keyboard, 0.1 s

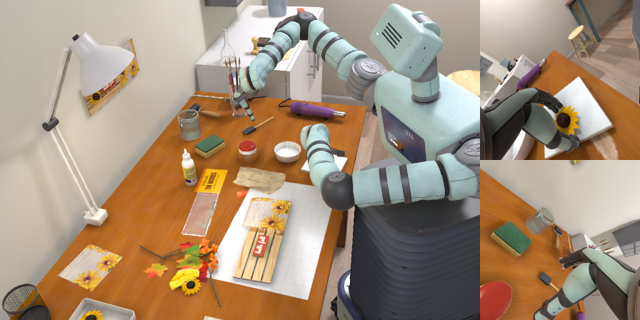R -53 807 1328, 15 99 9, -52 0 85, 81, tips 12 -10 103, 18 89 104, 3 89 105. L 193 937 1172, 0 100 0, -25 0 -97, 55, tips 13 -6 105, 17 -74 105, 4 -74 105. Base. Camera 959, -5 61 79, 100 9 0

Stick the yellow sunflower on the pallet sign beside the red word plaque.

L> x18
